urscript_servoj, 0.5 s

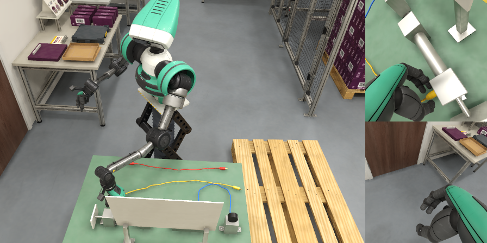R joints 6 41 -25 125 6 -115 130, 382 -294 137, 31 9 -95, -7 -99 -12, 27, tips 15 26 125, 24 68 126, 6 68 125, -10 40 66, -21 39 60. L joints 35 17 3 62 3 -105 131, 515 401 62, 35 -24 -91, 73 -53 42, 22, tips 15 -30 124, 25 -67 125, 5 -66 125, -10 -42 58, -22 -41 52. Torso joints 407. Base. Camera 769 1291 1380, -45 -61 -66, -82 57 3
servoj([0.1018, 0.7217, -0.4286, 2.1891, 0.1027, -2.0012, 2.2603]) # right
rq_move(182) # right
set_thumb([0.015, 0.026, 0.125]) # right
set_index([0.024, 0.068, 0.126]) # right
set_middle([0.006, 0.068, 0.125]) # right
set_ring([-0.010, 0.040, 0.066]) # right
set_little([-0.021, 0.039, 0.060]) # right
servoj([0.6034, 0.3026, 0.0596, 1.0771, 0.0502, -1.8361, 2.2934]) # left
rq_move(197) # left
set_thumb([0.015, -0.030, 0.124]) # left
set_index([0.025, -0.067, 0.125]) # left
set_middle([0.005, -0.066, 0.125]) # left
set_ring([-0.010, -0.042, 0.058]) # left
set_little([-0.022, -0.041, 0.052]) # left
set_torso([0.407])
set_base([0.000, 0.000, 0.0000])

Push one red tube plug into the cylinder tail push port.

servoj([0.1018, 0.7211, -0.4297, 2.1869, 0.1019, -1.9994, 2.2606]) # right
rq_move(183) # right
servoj([0.3256, 0.3455, -0.0301, 1.6030, 0.0650, -1.9828, 2.2006]) # left
rq_move(184) # left
set_thumb([0.015, -0.026, 0.124]) # left
set_index([0.024, -0.068, 0.125]) # left
set_middle([0.006, -0.068, 0.125]) # left
set_ring([-0.010, -0.040, 0.064]) # left
set_little([-0.021, -0.040, 0.059]) # left
set_base([0.000, 0.000, 0.0001])
